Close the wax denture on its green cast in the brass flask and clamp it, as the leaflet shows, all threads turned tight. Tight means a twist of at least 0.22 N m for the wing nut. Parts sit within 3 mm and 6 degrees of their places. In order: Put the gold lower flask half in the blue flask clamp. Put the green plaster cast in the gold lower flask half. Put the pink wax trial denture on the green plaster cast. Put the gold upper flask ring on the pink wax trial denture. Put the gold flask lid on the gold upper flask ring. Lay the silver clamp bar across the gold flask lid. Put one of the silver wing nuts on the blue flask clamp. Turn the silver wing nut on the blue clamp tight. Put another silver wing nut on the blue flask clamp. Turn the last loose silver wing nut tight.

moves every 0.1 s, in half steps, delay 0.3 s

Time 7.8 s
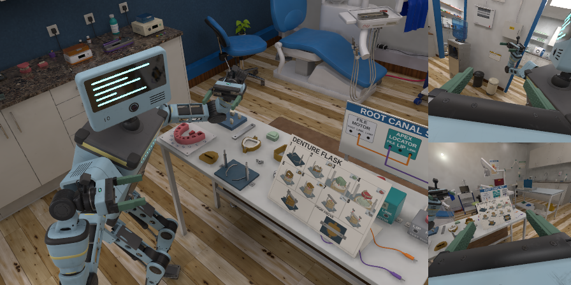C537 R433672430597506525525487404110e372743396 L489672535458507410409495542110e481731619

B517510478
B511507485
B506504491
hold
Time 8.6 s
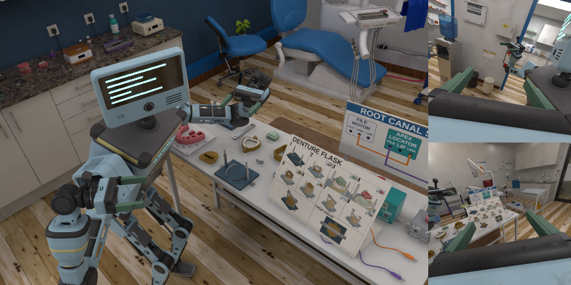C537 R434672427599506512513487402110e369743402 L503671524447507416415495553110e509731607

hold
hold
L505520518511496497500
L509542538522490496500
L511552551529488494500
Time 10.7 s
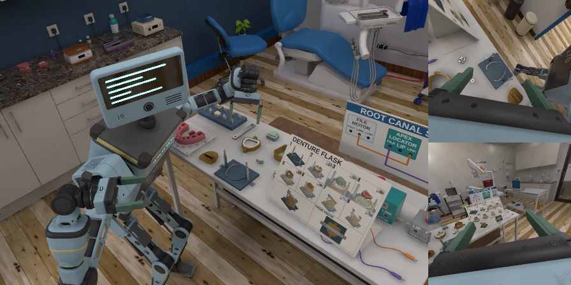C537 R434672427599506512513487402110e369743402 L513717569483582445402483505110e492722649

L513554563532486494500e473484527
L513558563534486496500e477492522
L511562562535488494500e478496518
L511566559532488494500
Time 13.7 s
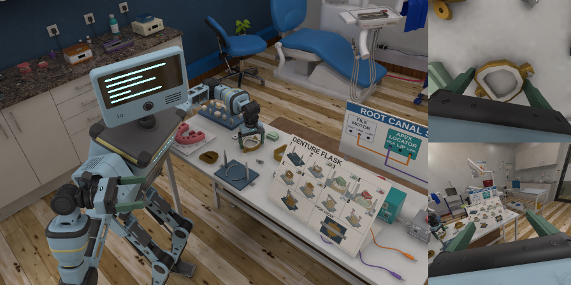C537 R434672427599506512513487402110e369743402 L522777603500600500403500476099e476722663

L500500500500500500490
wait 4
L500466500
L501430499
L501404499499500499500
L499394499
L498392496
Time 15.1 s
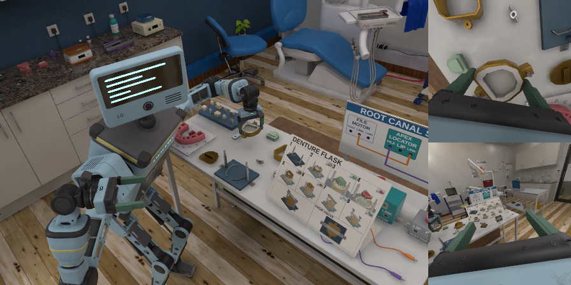C537 R434672427599506512513487402110e369743402 L522751602500600499403500476099e478719662

L466484407500512500500e549478453
L463498407500512500500e547474448
L463496407500510500500e546468447
L465494405500510500500e547462437
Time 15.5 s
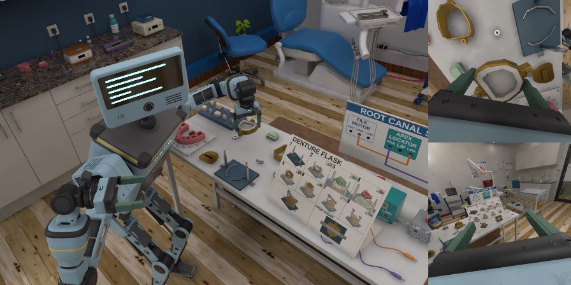C537 R434671427599506512513487402110e369742402 L517741588500600500402500482099e488716654

L463496407500512500500e545466430
L465498411500512500500e541472429
L468500416500510500500e535472429
L474508433500506500500e526482442
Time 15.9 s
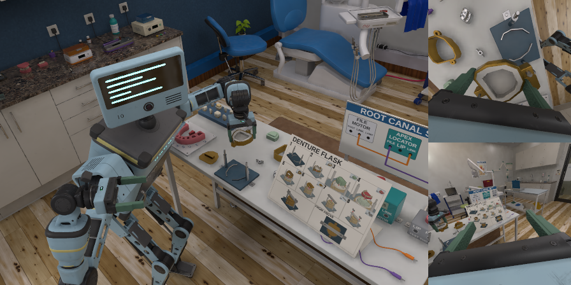C537 R434672427599506512513487402110e369743402 L509741567500600500401500490099e498710642

L482516454499506501500e515496465
L491514478
L497506494
L500500500
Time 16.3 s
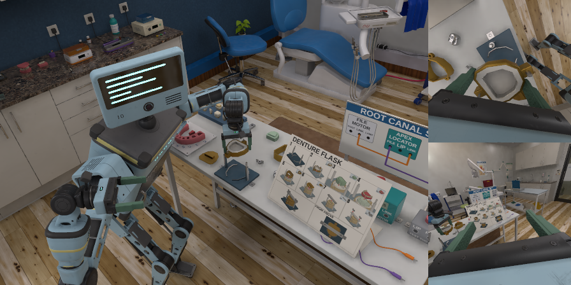C537 R434672427599506512513487402110e369743402 L502742551500600500400500496099e506704627

hold
L500498500
hold
hold
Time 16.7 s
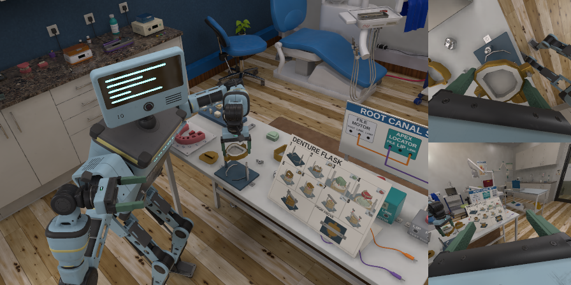C537 R434672427599506512513487402110e369743402 L502745549499600499400499498099e507705625

hold
L499530501500498497500
L497566503
L497584503
L500582503
L499570501
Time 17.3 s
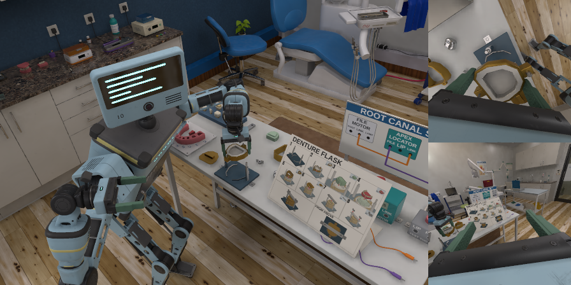C537 R434672427599506512513487402110e369743402 L502747549500600499400500497099e507706625

L500554500e497522506
L500532500e499510504
L500514500e500504500
L500504500
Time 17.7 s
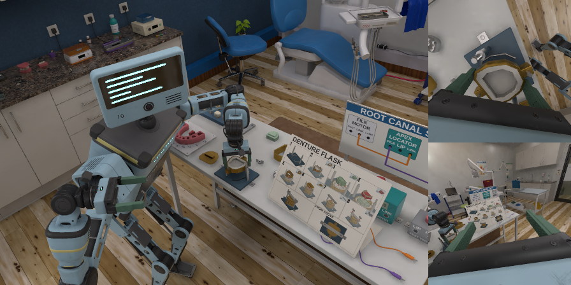C537 R434672427599506512513487402110e369743402 L501765550500600499400500497099e506716627

L500500500
hold
hold
hold
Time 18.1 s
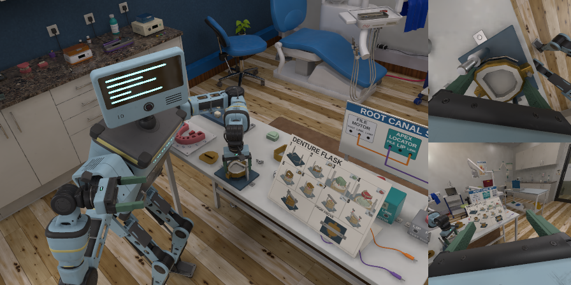C537 R434672427599506512513487402110e369743402 L501770550500600499400500497099e506718627

L497500500
L497502500497502500500
L497504500
L497506500
L499506499
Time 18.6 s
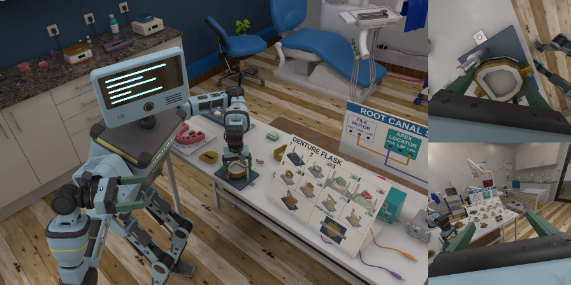C537 R434672427599506512513487402110e369743402 L501771550500600499400500497099e506718627

L500506500
L500506500
L500508500
L500508500501500501500
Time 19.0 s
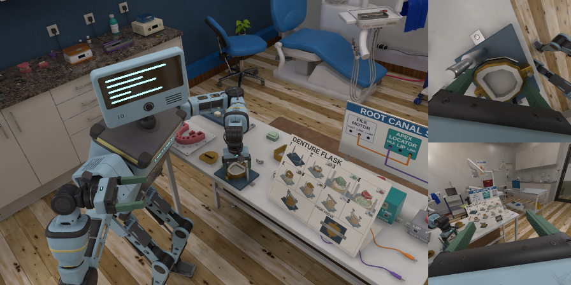C537 R434672427599506512513487402110e369743402 L501773550500600498400500498099e505719628

L500496500
hold
hold
hold
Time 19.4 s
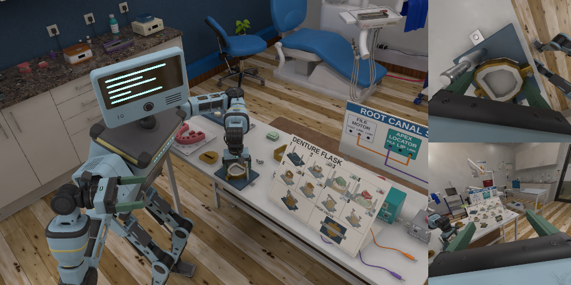C537 R434672427599506512513487402110e369743402 L501774550500600498400499498099e505719627

hold
hold
L500500500500500500510
L500500500500500500506
hold
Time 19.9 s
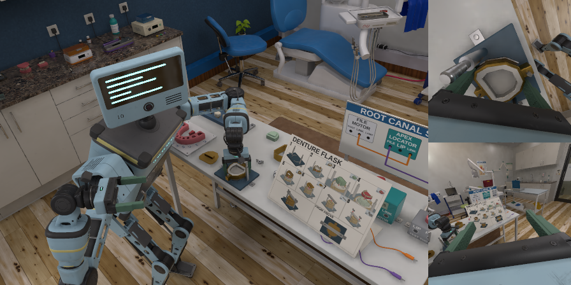C537 R434672427599506512513487402110e369743402 L501774550500600498400500497099e505719627

hold
hold
hold
L503468506497494500500
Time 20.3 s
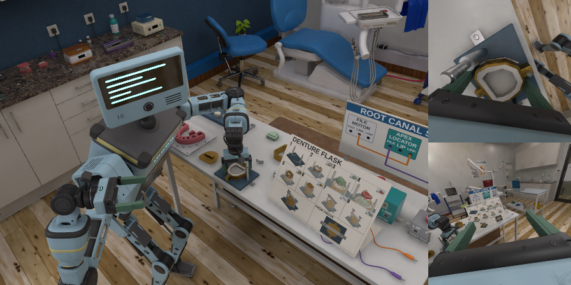C537 R434672427599506512513487402110e369743402 L501774550500600498400500497105e505719627

L509440511496486499500
L515444519494476497500
L521466525493470496500
L525482529493466496500
L525490529493464496500
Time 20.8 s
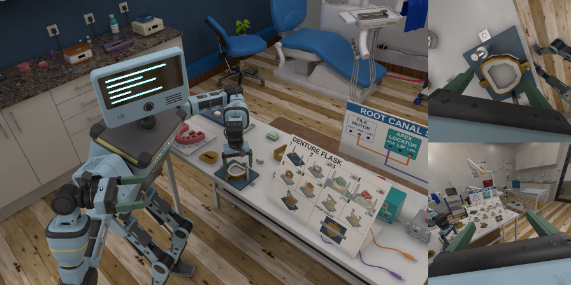C537 R434672427599506512513487402110e369743402 L502766551501600496400501490105e505717629

L524496530490464496500
L524498530490466496500
L524500530491466495500
L527502530491464495500
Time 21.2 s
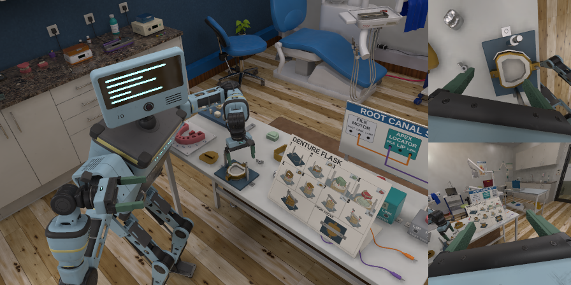C537 R434672427599506512513487402110e369743402 L507762557506599491407502465105e501715637

L527500530491464495500
L525498531493466496500
L524500530494466495500e477492528
L527500530494464492500
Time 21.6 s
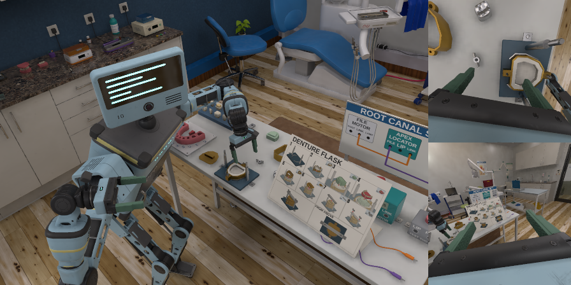C537 R434672427599506512513487402110e369743402 L513762564512598486419502441105e495715646

L527500530494464492500
L525500531495466493500
L524500533497466492500
L526500534497464492500
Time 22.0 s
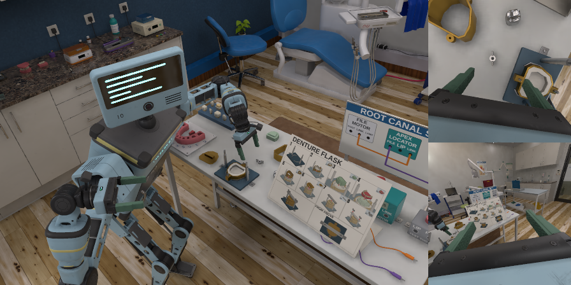C537 R434672427599506512513487402110e369743402 L519762570521597486438502421105e490714652

L527498533498466490500
L527498533498466490500
L524500533498464490500
L526500534498464490500
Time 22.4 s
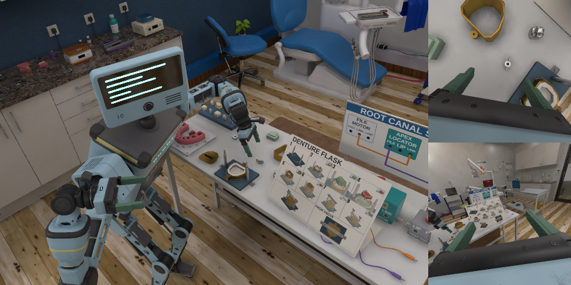C537 R434672427599506512513487402110e369743402 L524762578530595490461502408105e486714656

L526498534498466490500
L524498533498466490500
L524498533498464490500
L526498534501464490500
